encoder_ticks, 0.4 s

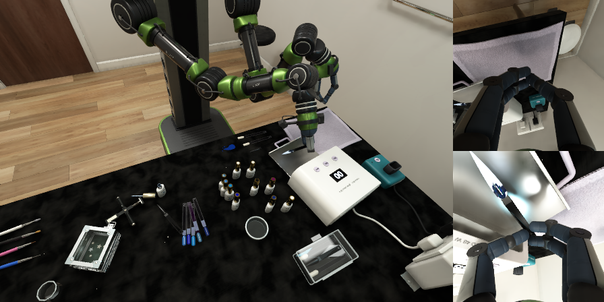R joints -34 57 64 -28 -85 -114, 718 179 52, 18 31 -94, -86 51 0, 0, tips 0 -8 129, 12 10 132, -12 5 129. L joints 3 32 125 -48 -110 -137, 580 340 106, 36 14 -92, 22 95 23, 0, tips 0 4 145, 12 -5 146, -12 -5 146. Torso joints 292. Camera 1030 -301 599, -56 30 -77, 42 91 4
1656,2692,2778,1730,1077,748,0,0,-8,129,12,10,132,-12,5,129,2081,2416,3466,1507,801,484,0,0,4,145,12,-5,146,-12,-5,146,292

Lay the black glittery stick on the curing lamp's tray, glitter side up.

1630,2778,2563,1640,1048,824,0,0,-5,128,12,6,130,-12,6,129,2080,2416,3466,1506,800,484,0,0,2,144,12,-3,145,-12,-3,145,292
